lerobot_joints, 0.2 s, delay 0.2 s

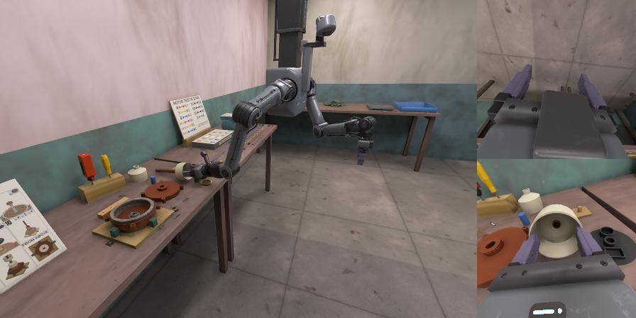R joints -28 84 -79 88 -59 -6 93, -351 -593 857, -97 -5 -23, -5 100 0, 71. L joints 24 -10 -41 89 21 -115 25, 462 -44 873, 0 0 -100, 7 -100 0, 94. Torso joints 413. Base. Camera 461 -1398 1374, -48 79 -38, 86 50 -3
{"right_j1.pos": -28.4, "right_j2.pos": 83.7, "right_j3.pos": -79.2, "right_j4.pos": 88.5, "right_j5.pos": -59.5, "right_j6.pos": -5.9, "right_j7.pos": 92.8, "right_grip.pos": 75, "left_j1.pos": 24.4, "left_j2.pos": -9.6, "left_j3.pos": -40.7, "left_j4.pos": 89.0, "left_j5.pos": 21.2, "left_j6.pos": -114.9, "left_j7.pos": 25.4, "left_grip.pos": 100, "t1.pos": 413.0, "forward.pos": 0.0, "left.pos": 0.0, "turn_left.pos": 0.0}

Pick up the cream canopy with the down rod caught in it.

{"right_j1.pos": -32.3, "right_j2.pos": 90.4, "right_j3.pos": -81.8, "right_j4.pos": 95.9, "right_j5.pos": -47.7, "right_j6.pos": -6.1, "right_j7.pos": 93.2, "right_grip.pos": 100, "left_j1.pos": 24.4, "left_j2.pos": -9.6, "left_j3.pos": -40.7, "left_j4.pos": 89.0, "left_j5.pos": 21.2, "left_j6.pos": -115.0, "left_j7.pos": 25.4, "left_grip.pos": 100, "t1.pos": 412.9, "forward.pos": -0.2, "left.pos": 0.0, "turn_left.pos": 0.0}
